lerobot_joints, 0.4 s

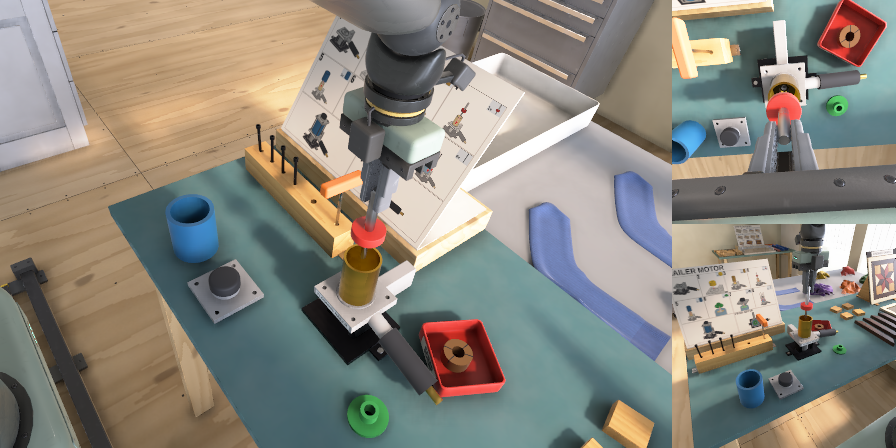R joints 36 25 38 100 -17 62 8, 535 -55 1091, -1 0 -100, 0 -100 0, 13. Torso joints 574. Camera 200 -342 1474, 49 51 -71, 78 -62 9
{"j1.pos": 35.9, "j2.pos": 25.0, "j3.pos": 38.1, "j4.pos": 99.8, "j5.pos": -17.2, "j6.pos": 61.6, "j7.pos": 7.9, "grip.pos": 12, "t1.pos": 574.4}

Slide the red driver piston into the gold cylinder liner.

{"j1.pos": 34.3, "j2.pos": 28.0, "j3.pos": 36.1, "j4.pos": 102.5, "j5.pos": -19.4, "j6.pos": 56.3, "j7.pos": 9.6, "grip.pos": 0, "t1.pos": 574.5}
